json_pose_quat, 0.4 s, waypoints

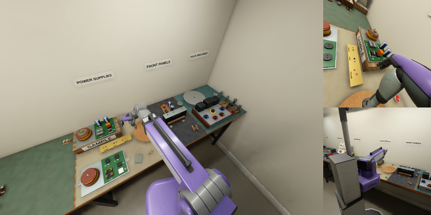R 535 318 162, 0 1 -100, 43 90 1, 93, tips 15 -7 122, 24 100 120, 7 102 123, -9 32 78, -18 32 70. Base. Camera 35 158 836, 69 -12 -72, -17 -99 0
{"arm": {"position": [0.535, 0.318, 0.162], "rotation": [0.001, -0.220, -0.975, -0.006], "gripper": 0.093, "thumb": [0.015, -0.007, 0.122], "index": [0.024, 0.100, 0.120], "middle": [0.007, 0.102, 0.123], "ring": [-0.009, 0.032, 0.078], "little": [-0.018, 0.032, 0.070]}, "base": [0.000, 0.000, 0.000]}

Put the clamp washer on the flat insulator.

{"arm": {"position": [0.604, 0.177, 0.161], "rotation": [-0.002, -0.322, -0.947, -0.003], "index": [0.024, 0.101, 0.120], "ring": [-0.009, 0.031, 0.077]}}
